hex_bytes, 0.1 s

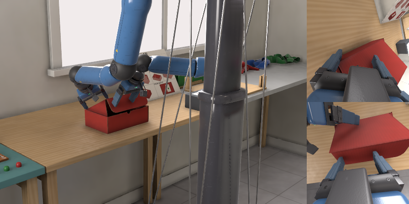R -128 537 1903, -39 83 39, 71 0 71, 90. L -259 574 1999, 27 74 62, 88 -45 16, 94. Base. Camera 675, 0 27 96, 100 -1 0

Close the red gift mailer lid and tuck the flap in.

8048058617F88127FF0B07F980180A80C7F5815000800800800
